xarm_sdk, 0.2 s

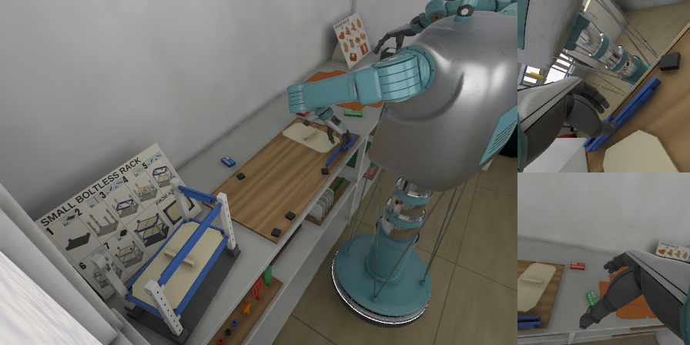R 411 -301 354, 8 39 -92, 99 -15 2, 96, tips 15 -12 123, 21 106 124, 4 106 125. L 353 21 69, 6 -23 -97, 95 30 -1, 29, tips 15 -25 124, 21 -69 125, 4 -68 125. Base. Camera -318 897 835, 63 -42 -65, -60 -80 -6
right.set_servo_cartesian([411.5, -301.0, 353.9, 178.9, -23.5, 81.7])
right.set_gripper_position(850)
right.move_thumb(15.1, -12.0, 123.1)
right.move_index(21.2, 105.6, 124.3)
right.move_middle(4.1, 106.3, 125.3)
left.set_servo_cartesian([353.0, 21.0, 69.2, -179.2, 13.9, 107.6])
left.set_gripper_position(257)
left.move_thumb(15.0, -24.6, 124.2)
left.move_index(20.8, -68.9, 125.2)
left.move_middle(3.8, -68.5, 125.4)
base.move(0.0, 0.0, 0.0)

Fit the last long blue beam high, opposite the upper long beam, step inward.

right.set_servo_cartesian([411.5, -301.1, 353.8, 178.9, -23.5, 81.7])
right.move_thumb(15.0, -12.0, 123.1)
left.set_servo_cartesian([353.4, 20.1, 61.2, -179.8, 13.8, 107.5])
left.set_gripper_position(259)
left.move_thumb(14.7, -24.4, 124.2)
left.move_index(20.7, -69.0, 125.2)
